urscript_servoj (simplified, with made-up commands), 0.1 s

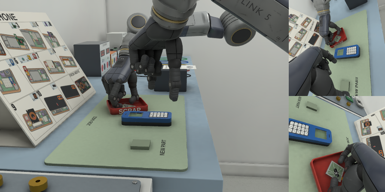R joints 35 44 -62 63 71 -69 -57, 533 -125 11, -8 4 -100, 38 93 0, 23, tips 16 21 106, 17 72 108, 6 45 63, -10 43 56, -22 42 51. L joints -20 11 13 113 24 -97 -40, 407 71 117, 0 0 -100, -58 82 0, 51, tips 15 -2 124, 15 -92 126, 6 -44 74, -10 -40 66, -22 -39 60. Torso joints 678. Base. Camera 334 584 243, 20 -94 -26, -98 -20 -2
right: servoj([0.6162, 0.7624, -1.0873, 1.0947, 1.2414, -1.2001, -0.9887])
right: rq_move(195)
right: set_thumb([0.016, 0.021, 0.106])
right: set_index([0.017, 0.072, 0.108])
right: set_middle([0.006, 0.045, 0.063])
right: set_ring([-0.010, 0.043, 0.056])
right: set_little([-0.022, 0.042, 0.051])
left: servoj([-0.3468, 0.1935, 0.2306, 1.9782, 0.4252, -1.6935, -0.6900])
left: rq_move(119)
left: set_thumb([0.015, -0.002, 0.124])
left: set_index([0.015, -0.092, 0.126])
left: set_middle([0.006, -0.044, 0.074])
left: set_ring([-0.010, -0.040, 0.066])
left: set_little([-0.022, -0.039, 0.060])
set_torso([0.678])
set_base([0.000, 0.000, 0.0000])

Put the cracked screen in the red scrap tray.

right: servoj([0.6238, 0.7733, -1.0827, 1.1242, 1.2384, -1.2227, -0.9627])
right: rq_move(155)
right: set_thumb([0.015, 0.010, 0.114])
right: set_index([0.015, 0.084, 0.116])
right: set_middle([0.006, 0.044, 0.069])
right: set_ring([-0.010, 0.042, 0.060])
right: set_little([-0.021, 0.039, 0.055])
left: set_index([0.015, -0.091, 0.126])
left: set_little([-0.021, -0.039, 0.060])
set_base([0.000, 0.000, -0.0001])
